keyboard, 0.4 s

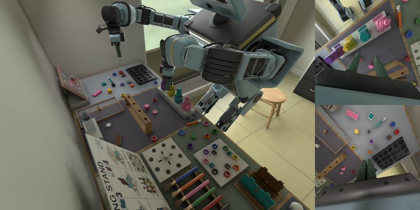R -230 430 889, 0 100 -1, -11 1 99, 4. L 44 515 698, 1 100 1, -24 1 -97, 40. Base. Camera 666, -2 68 73, 100 3 0

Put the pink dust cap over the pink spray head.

R> z3 L> a87 f59 s13
